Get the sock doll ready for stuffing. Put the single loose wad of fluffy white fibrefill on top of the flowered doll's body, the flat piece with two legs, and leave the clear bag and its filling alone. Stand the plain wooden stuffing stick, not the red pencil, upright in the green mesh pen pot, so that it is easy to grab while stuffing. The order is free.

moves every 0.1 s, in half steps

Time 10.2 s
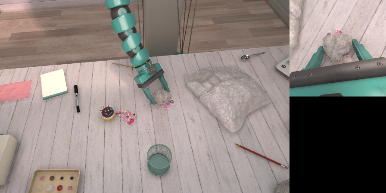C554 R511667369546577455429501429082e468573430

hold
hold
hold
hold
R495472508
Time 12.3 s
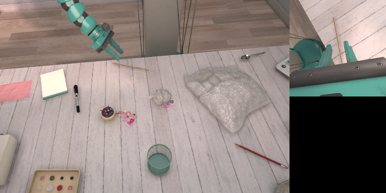C554 R466656420564575483474500404032e421558456

R493504509
hold
hold
hold
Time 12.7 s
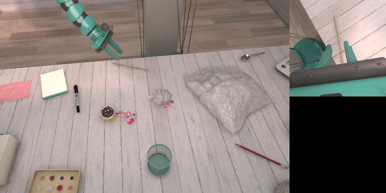C554 R465656420564575483474500403032e420559457

R506518499
R512538497
R514548497
R510546499500500500484
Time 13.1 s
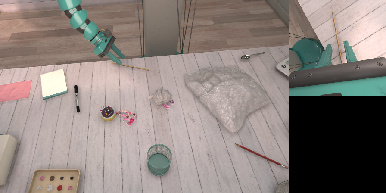C554 R467664420564575483474501403032e422565456

R510536499
R508524499
R504510500500500502500
R502502502
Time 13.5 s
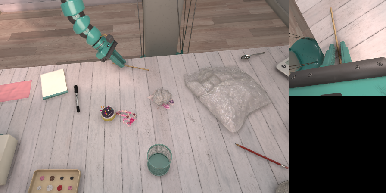C554 R468669419564575483474500403016e424572456

hold
R502498502500500500484
hold
hold
hold
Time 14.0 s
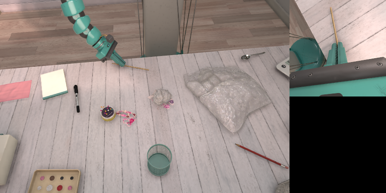C554 R468669419564575483474501403003e424571456

R502494502
R502476500
R502458498
R503446494
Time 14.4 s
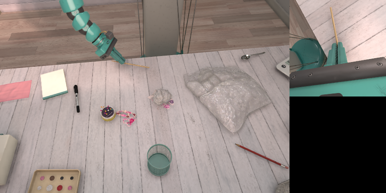C554 R469663419564575483474501403003e423567456

R503448490
R505466492
hold
hold
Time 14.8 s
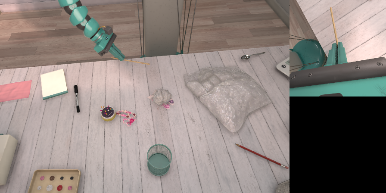C554 R469658417564575483474501403003e423561455

hold
R510480475500492502500
R517464445500482504500
R520460436500470504500
